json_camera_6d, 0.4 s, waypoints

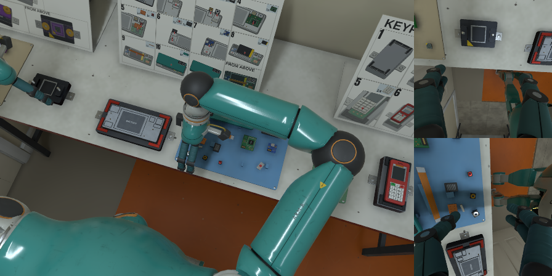R -34 36 923, -7 58 81, -31 76 -57, 83, tips 0 -51 146, 12 50 146, -12 50 146. L -464 -111 895, 2 32 95, 96 26 -11, 126, tips 0 75 145, 12 -74 147, -12 -74 147. Base. Camera 1794, -1 -33 -94
{"right": {"position": [-0.034, 0.036, 0.923], "rotation": [0.948, 0.291, -0.127, -0.310, 0.764, -0.566], "gripper": 0.083, "thumb": [0.000, -0.051, 0.146], "index": [0.012, 0.050, 0.146], "middle": [-0.012, 0.050, 0.146]}, "left": {"position": [-0.464, -0.111, 0.895], "rotation": [0.287, -0.908, 0.305, 0.958, 0.265, -0.112], "gripper": 0.126, "thumb": [0.000, 0.075, 0.145], "index": [0.012, -0.074, 0.147], "middle": [-0.012, -0.074, 0.147]}, "base": [0.000, 0.000, 0.000]}

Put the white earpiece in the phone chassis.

{"right": {"position": [-0.027, 0.045, 0.923], "rotation": [0.993, 0.103, -0.050, -0.111, 0.766, -0.633], "gripper": 0.083, "thumb": [0.000, -0.050, 0.146], "index": [0.012, 0.049, 0.146], "middle": [-0.012, 0.050, 0.146]}, "left": {"position": [-0.464, -0.111, 0.895], "rotation": [0.287, -0.908, 0.304, 0.958, 0.265, -0.112], "gripper": 0.126, "thumb": [0.000, 0.075, 0.145], "index": [0.012, -0.074, 0.147], "middle": [-0.012, -0.074, 0.147]}, "base": [0.000, 0.000, 0.000]}
